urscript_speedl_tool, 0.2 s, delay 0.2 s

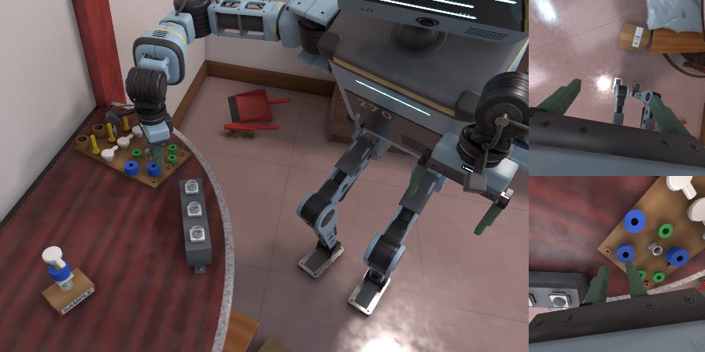R -208 726 780, 0 100 0, -46 0 89, 28. L 349 508 465, 0 100 0, -77 0 63, 110. Base. Camera 805, 6 70 71, 100 -9 0

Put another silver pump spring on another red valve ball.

speedl(in_tool([0.007, 0.100, 0.017, 0.00, 0.00, 0.00]), a=5) # right
rq_move(190) # right
speedl(in_tool([0.000, 0.000, 0.000, 0.00, 0.00, 0.00]), a=5) # left
rq_move(0) # left
set_base([0.000, 0.000, 0.00])
